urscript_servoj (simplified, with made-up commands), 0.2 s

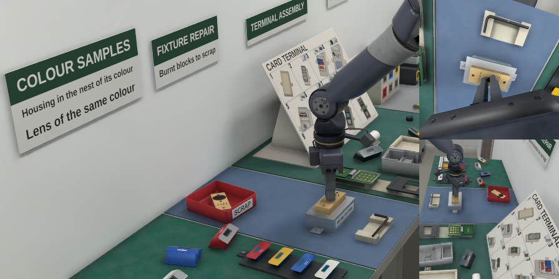R joints 11 38 95 0 47 148, 475 -82 66, -1 0 -100, -35 94 0, 8. Torso joints 458. Base. Camera 107 1318 792, 40 -84 -37, -91 -40 -7
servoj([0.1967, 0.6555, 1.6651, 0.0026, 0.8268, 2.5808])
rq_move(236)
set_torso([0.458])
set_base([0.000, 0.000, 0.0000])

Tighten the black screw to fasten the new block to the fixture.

servoj([0.1954, 0.6540, 1.6659, 0.0005, 0.8284, 2.5896])
rq_move(201)
set_base([0.000, 0.000, -0.0002])
